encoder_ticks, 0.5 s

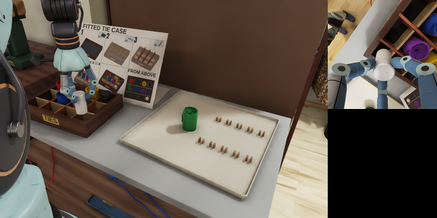R joints -36 33 108 -5 36 29, 382 283 126, 0 0 -100, 98 19 0, 31, tips 0 -21 146, 22 13 146, -21 13 146. Torso joints 311. Base. Camera -65 -249 488, 75 40 -53, 48 -88 1
1639,2419,3275,1989,2455,2378,31,0,-21,146,22,13,146,-21,13,146,311,0,0,2048

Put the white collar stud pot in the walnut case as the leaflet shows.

1637,2452,3286,1973,2409,2396,17,0,-13,143,12,7,142,-11,6,142,311,0,0,2048
